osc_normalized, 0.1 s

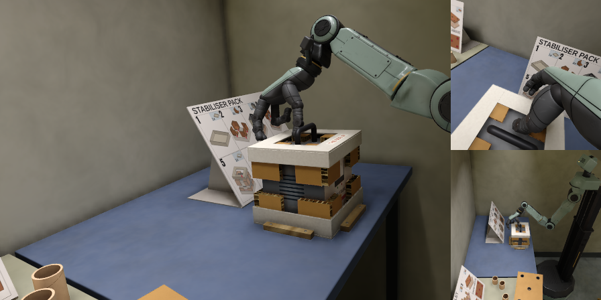R 591 -100 196, -7 37 -93, 99 -8 -11, 76, tips 19 8 149, 30 104 150, 8 104 150, -13 49 80. Base. Camera 249 681 354, 53 -82 -22, -85 -52 -10

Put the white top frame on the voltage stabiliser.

[0.009, 0.085, 0.078, 0.000, 0.000, 0.000, -0.34, 0.000, 0.000, 0.000, 0.000, 0.000, 0.000, 0.000, 0.000, 0.000, 0.000, 0.000, 0.000, 0.000, 0.000, 0.000]
